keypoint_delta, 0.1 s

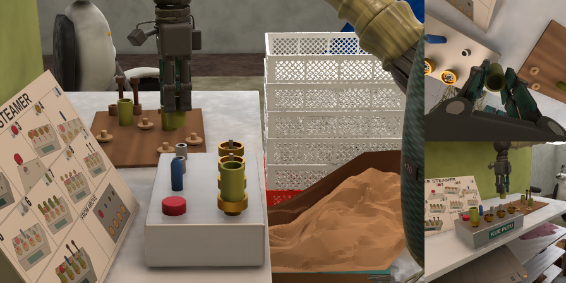R -76 391 1267, 0 100 1, -20 -1 98, 34. Camera 581, -1 35 94, 100 2 0

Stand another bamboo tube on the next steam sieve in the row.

R528500448500500503501501494
